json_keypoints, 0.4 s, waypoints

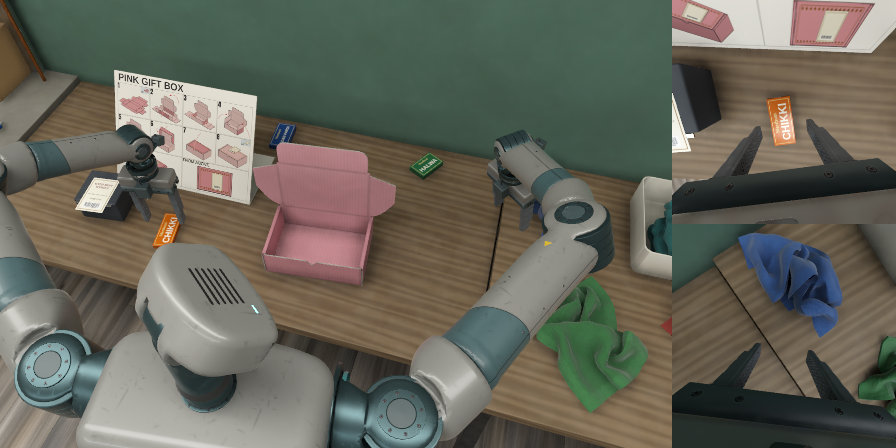R 765 -478 860, 14 -18 -97, -77 -64 1, 84. L 642 403 847, -1 0 -100, 4 -100 0, 82. Base. Camera -182 -219 1972, 60 12 -79, 16 -99 -3
{"right": {"points": [748.7, -456.6, 976.4, 805.5, -445.4, 859.2, 725.4, -511.4, 860.0]}, "left": {"points": [642.6, 403.1, 967.4, 643.7, 351.8, 847.6, 639.9, 453.7, 847.3]}, "base": [0.0, 0.0, 0.000]}

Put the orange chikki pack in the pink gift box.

{"right": {"points": [748.9, -459.4, 974.8, 807.2, -449.2, 858.2, 726.8, -514.8, 858.5]}, "left": {"points": [639.2, 407.3, 914.9, 641.2, 356.7, 794.8, 638.0, 458.7, 795.1]}, "base": [0.0, -0.1, 0.000]}
